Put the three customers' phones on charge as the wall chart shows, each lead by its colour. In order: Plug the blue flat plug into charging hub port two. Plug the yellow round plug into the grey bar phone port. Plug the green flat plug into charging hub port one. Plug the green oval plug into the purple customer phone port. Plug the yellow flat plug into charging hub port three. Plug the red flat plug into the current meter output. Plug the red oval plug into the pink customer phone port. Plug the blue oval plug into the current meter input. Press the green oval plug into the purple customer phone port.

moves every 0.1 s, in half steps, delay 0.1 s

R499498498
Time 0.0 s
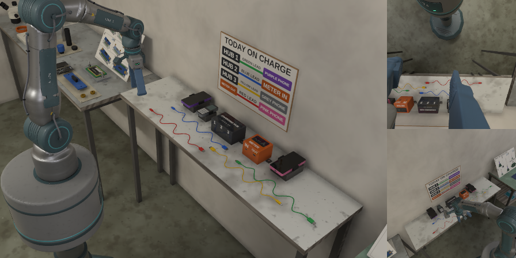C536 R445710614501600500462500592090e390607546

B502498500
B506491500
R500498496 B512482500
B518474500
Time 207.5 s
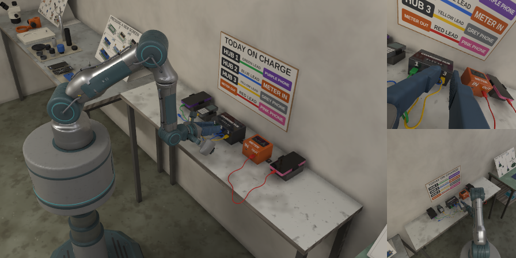C536 R530761618579527554559489420024e462650583

B492529500
B495519500
B498509500
hold
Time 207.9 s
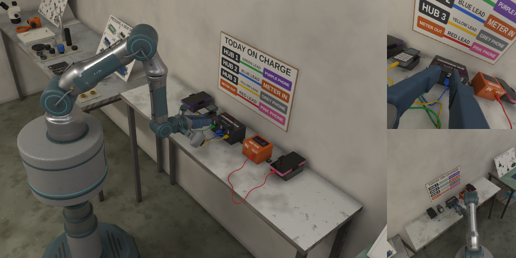C536 R522761627579527554559489420024e457650591

hold
hold
hold
R490496507496498502492
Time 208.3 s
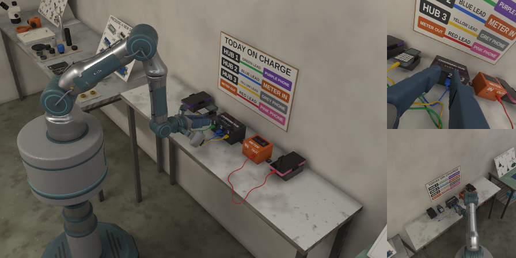C536 R523761626579527555559489420024e457650590

R485496515494494505500
R476498526490488512500
R468502537486484516500
R462504543481482519500
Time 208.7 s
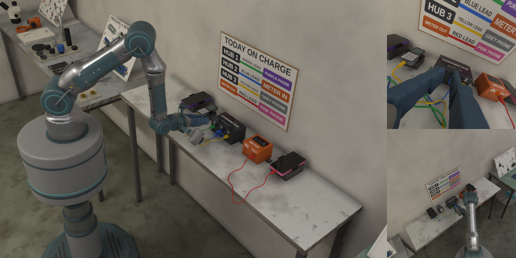C536 R519761630574535557564488424016e453644593

R458508545479480520500
R455512544479478520500
R457516543479478520500
R457518543480480522500
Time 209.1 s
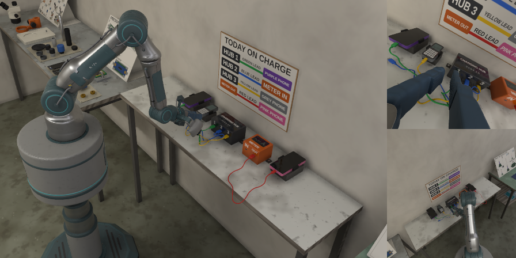C536 R510764639559553560576487437016e446637598

R457518543480480522500
R455522544480478522500
R457526543481478519500
R456530541481480519500
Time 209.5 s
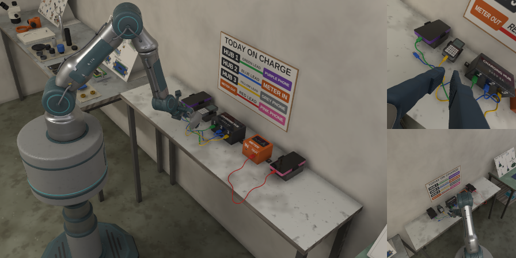C536 R501769648541570558587490451016e442634604

R455532539480480522500
R457532538481480519500
R461532534482482518500
R470526525487488514500
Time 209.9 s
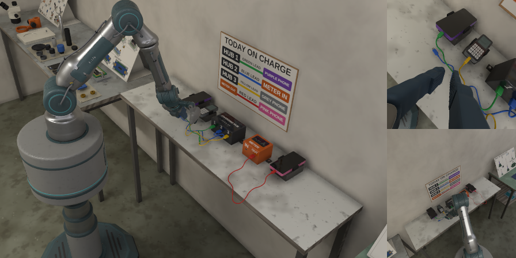C536 R492776656522583551594496465016e442635612

R482516516491492509500
R488508507
hold
hold
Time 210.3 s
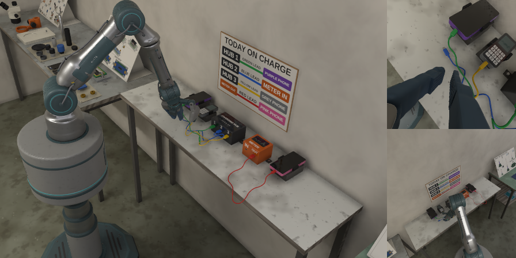C536 R489780659515587547595500470016e442637615

hold
R503506505
R507514512
R513520520
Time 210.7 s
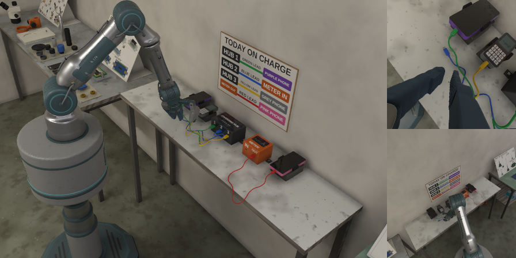C536 R489781660515587548595500470016e444638616

R515520524
R518514526
R519504528
R521498527
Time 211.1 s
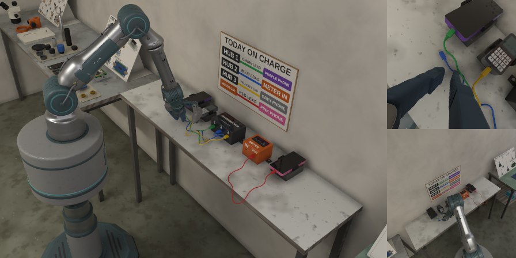C536 R493785665515587548595500470016e446643620

R521498527
R517500523
R511498517
R506496508
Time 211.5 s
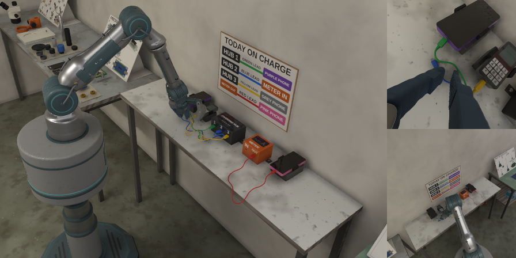C536 R497785671515587548595500470016e447645622

hold
hold
hold
R498500501
R498502501
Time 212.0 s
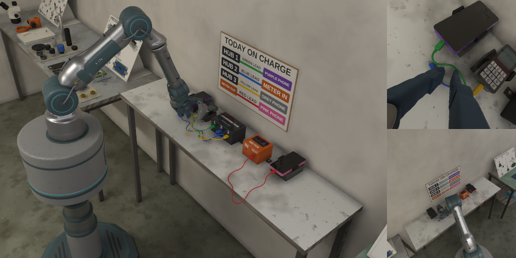C536 R498785672515587548595500470016e447645622

R497504499
R499504498
R499504498
R497504499
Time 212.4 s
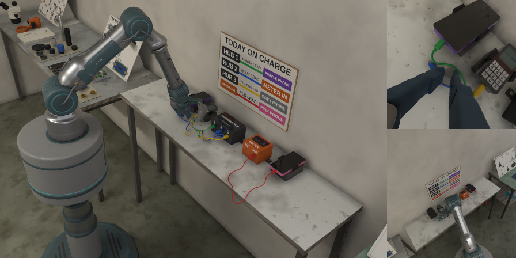C536 R498786672515587548595500470016e448646623

R497504499
R497504499
hold
R497502499
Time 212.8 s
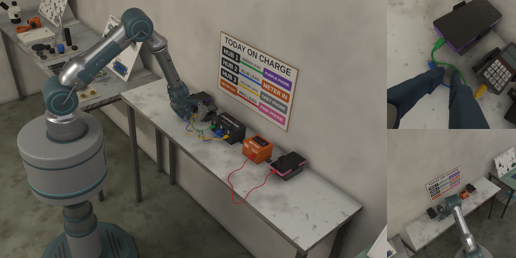C536 R498787672515587548595500470016e448647623

R497504499
R499504498
R497498499
hold
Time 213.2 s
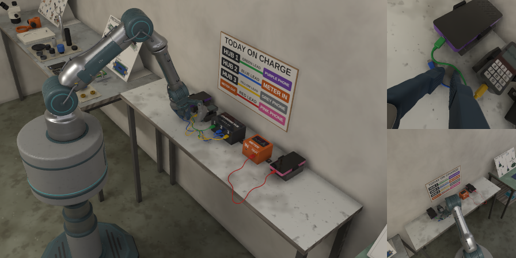C536 R498788672515587548595500470016e448647623

hold
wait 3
R494498497
R488498490
R477498483
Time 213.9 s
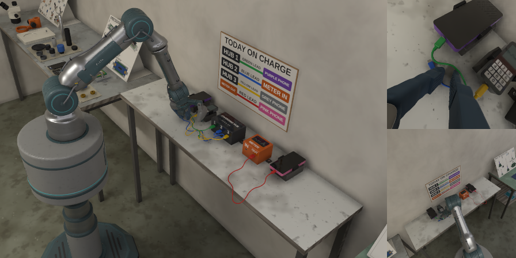C536 R497788671515587548595500470016e448646623

R468498474
R462498470
R461498469
R460498471
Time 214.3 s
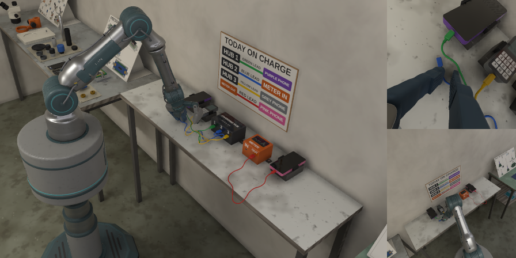C536 R491788666515586548595500470016e447644620

R465498473
R474498480
R482498487
R493492495
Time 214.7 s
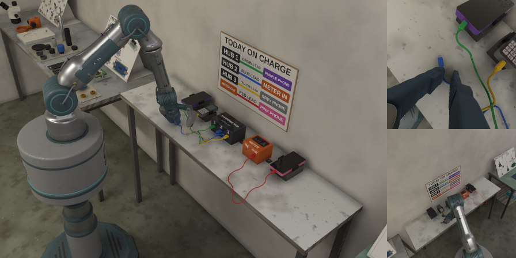C536 R485787661515586548595500470016e446642618

R501482502
R503464505
R502454504
R500466500
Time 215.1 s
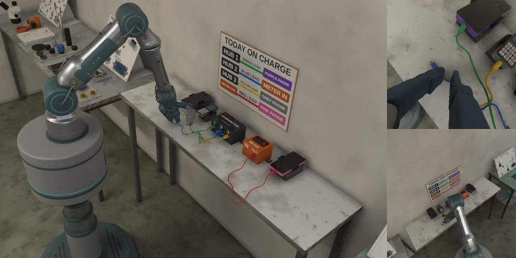C536 R485782661515587548595500470016e442637617

hold
hold
hold
hold
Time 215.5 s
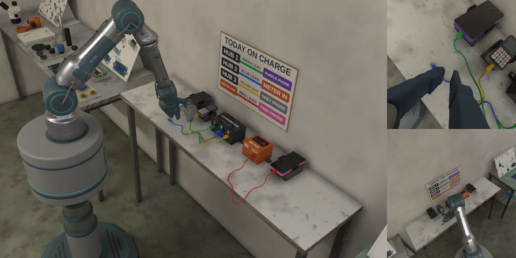C536 R486780661515587548595500470016e441636616

hold
R499498498502496499500
R502498499504490500500
R508498498506484499500
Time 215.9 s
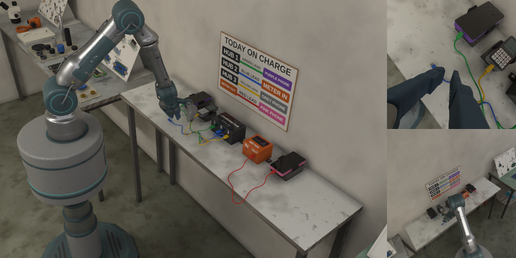C536 R486780661513586549596500473016e442637616

R512496498509478500500
R514496497511474499500
R513496495512472498500
R515496494512472498500
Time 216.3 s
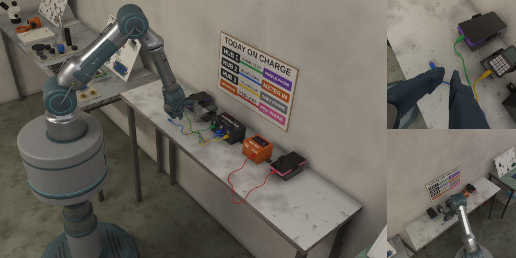C536 R489780661504582557600501492016e447641612

R515498494512472498500
R512502496511474499500
R509508495509480500500
R505514497506486499500
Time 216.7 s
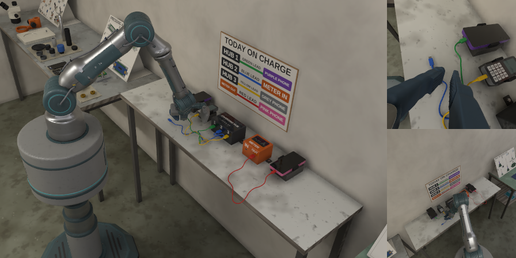C536 R492780659493577563599501511016e453647608

R502520499
R500516500502498499500
R498510501
R498504501
